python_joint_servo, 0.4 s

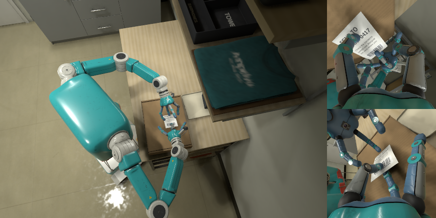R joints -30 76 22 135 -62 38 -49, 327 -303 113, 46 75 -47, -25 -40 -88, 0, tips 0 -4 122, 85 0 118, 0 5 122, -76 0 121. L joints 86 3 -64 70 108 -48 -129, 360 -268 144, -27 -78 -56, 94 -33 0, 75, tips 0 40 123, 65 0 123, 0 -48 123, -98 0 106. Torso joints 361. Base. Camera 41 -544 1226, 27 29 -92, 74 -67 0
right.servo_j([-0.524, 1.324, 0.377, 2.362, -1.083, 0.671, -0.860])
right.gripper.move(0.000)
right.move_thumb(0.000, -0.004, 0.122)
right.move_index(0.085, 0.000, 0.118)
right.move_middle(0.000, 0.005, 0.122)
right.move_ring(-0.076, 0.000, 0.121)
left.servo_j([1.507, 0.045, -1.123, 1.220, 1.878, -0.834, -2.253])
left.gripper.move(0.075)
left.move_thumb(0.000, 0.040, 0.123)
left.move_index(0.065, 0.000, 0.123)
left.move_middle(0.000, -0.048, 0.123)
left.move_ring(-0.098, 0.000, 0.106)
torso.move(0.361)
base.move(0.000, 0.000, 0.000)

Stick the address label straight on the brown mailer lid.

right.servo_j([-0.512, 1.332, 0.363, 2.362, -1.088, 0.661, -0.854])
right.move_thumb(0.000, 0.005, 0.116)
right.move_index(0.085, 0.000, 0.117)
right.move_middle(0.000, -0.015, 0.108)
right.move_ring(-0.076, 0.000, 0.122)
left.servo_j([1.486, 0.030, -1.134, 1.210, 1.864, -0.823, -2.265])
left.move_index(0.064, 0.000, 0.123)
left.move_middle(0.000, -0.049, 0.123)
